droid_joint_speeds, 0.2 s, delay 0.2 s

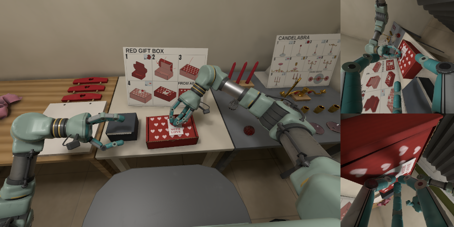R joints 66 28 -66 80 -100 105 53, 470 -45 86, -41 61 -68, -60 38 70, 6, tips 0 -12 147, 9 5 147, -9 5 147. L joints 12 36 5 124 -103 94 162, 388 153 173, 16 -95 -27, -81 3 -59, 88, tips 0 52 146, 45 -26 146, -45 -26 146. Torso joints 289. Base. Camera 102 -3 561, 66 -4 -75, -6 -100 0

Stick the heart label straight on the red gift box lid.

[-0.11, 0.09, 0.04, 0.25, -0.01, -0.09, 0.16, 0.93, 0.000, 0.005, -0.001, 0.000, 0.000, 0.000, 0.000, 0.000, 0.000, 0.00, 0.00, 0.00, 0.00, 0.00, 0.00, 0.00, 0.38, 0.000, 0.000, 0.000, 0.000, 0.000, 0.000, 0.000, 0.000, 0.000, 0.000, 0.000, 0.000, 0.00]
